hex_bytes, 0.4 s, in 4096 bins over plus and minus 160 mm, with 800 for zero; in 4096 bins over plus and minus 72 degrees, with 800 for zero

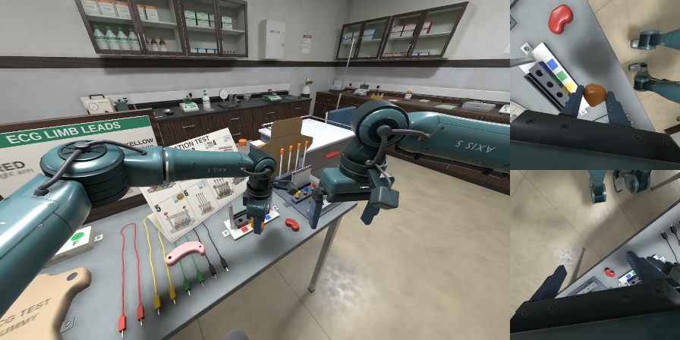R 184 283 256, 0 100 0, -100 0 -9, 110. L 13 410 357, 0 100 1, -22 1 -98, 41. Base. Head -5 32. Camera 509, 0 52 85, 100 0 0

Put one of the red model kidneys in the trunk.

72D8208A47FA825980734578A1F65C7FF8064BEA81800800800800800
